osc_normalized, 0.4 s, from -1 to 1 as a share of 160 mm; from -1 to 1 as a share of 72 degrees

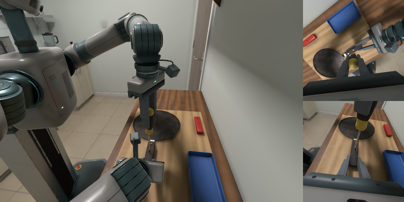R 473 -276 50, 19 68 -70, 96 -26 0, 29. L 487 -238 208, 0 0 -100, -63 -78 0, 29. Base. Camera 455 -623 505, 9 87 -49, 99 -12 -2

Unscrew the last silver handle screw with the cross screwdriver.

[0.000, 0.000, 0.000, 0.000, 0.000, 0.000, 0.99, 0.002, 0.014, 0.001, 0.000, 0.002, 0.671, 1.00, 0.000, 0.000, 0.000]
